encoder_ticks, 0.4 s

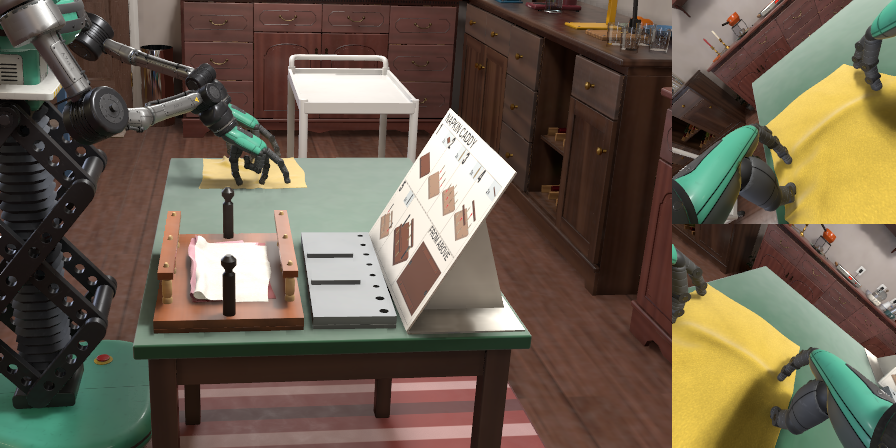R joints 28 8 -58 83 -5 -69 62, 447 45 776, 0 4 -100, 100 -1 0, 66, tips 13 21 124, 22 73 127, 4 132 118, -10 38 59, -21 37 55. L joints 10 47 -35 102 20 -49 43, 440 241 775, 1 -4 -100, -100 1 -1, 59, tips 11 -22 124, 21 -61 125, 4 -131 118, -10 -38 58, -21 -37 55. Torso joints 323. Base. Camera 371 -1967 1406, 13 93 -34, 99 -13 3
2364,2138,1387,2988,1992,1261,2751,66,13,21,124,22,73,127,4,132,118,-10,38,59,-21,37,55,2157,2578,1649,3204,2271,1487,2536,59,11,-22,124,21,-61,125,4,-131,118,-10,-38,58,-21,-37,55,323,0,0,2048

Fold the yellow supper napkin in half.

2363,2136,1385,2983,1995,1262,2749,58,12,22,124,21,57,125,4,132,118,-10,38,59,-21,37,55,2156,2576,1649,3201,2269,1490,2537,59,11,-22,124,21,-62,125,4,-131,118,-10,-38,59,-20,-37,55,323,0,0,2048
